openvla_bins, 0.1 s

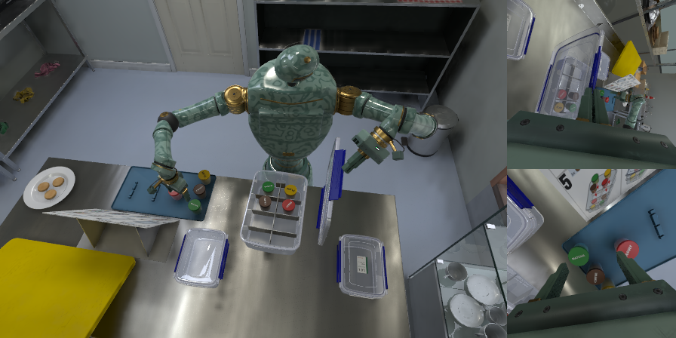R -314 105 1239, 7 58 81, -85 -39 35, 85. L 296 -2 928, -64 68 36, -76 -47 -45, 2. Base. Camera 1204, -7 -57 -82

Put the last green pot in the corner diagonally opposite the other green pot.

128 128 128 128 128 128 198 122 128 128 128 128 128 1 128 133 128
